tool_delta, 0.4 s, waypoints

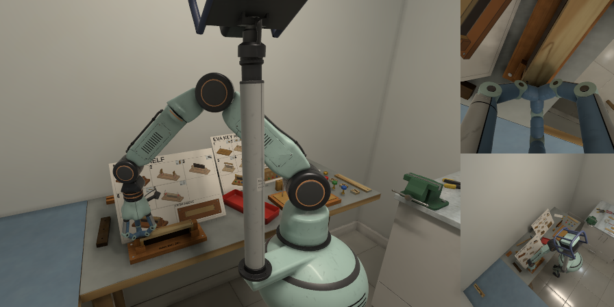R -303 558 691, 1 100 0, 45 0 -89, 0, tips 0 -4 129, 6 4 130, -6 3 130. Base. Camera 634, 0 35 94, 100 0 0

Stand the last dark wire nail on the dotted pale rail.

R501500502500500501503t500510493i485491488m516491487 B500500500
